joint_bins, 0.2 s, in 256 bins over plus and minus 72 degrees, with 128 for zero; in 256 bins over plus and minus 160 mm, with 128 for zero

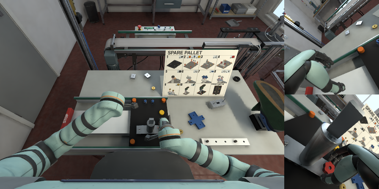R joints 8 27 -58 121 18 -106 110, 295 -92 89, 1 6 -100, 98 -19 0, 34, tips 13 15 105, 21 61 106, 5 62 105. L joints 21 23 -44 124 48 -139 122, 370 121 190, 0 0 -100, -94 -35 0, 52, tips 12 -7 104, 17 -72 105, 3 -72 105. Torso joints 377. Base. Head 0 54. Camera 73 1 718, 57 0 -82, 0 -100 0

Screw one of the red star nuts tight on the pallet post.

145 150 113 131 131 167 99 120 128 128 128 128 128 128 128 128 128 128 128 128 128 128 128 128 163 128 128 128 128 128 128 128 128 128 128 128 128 128 128 128
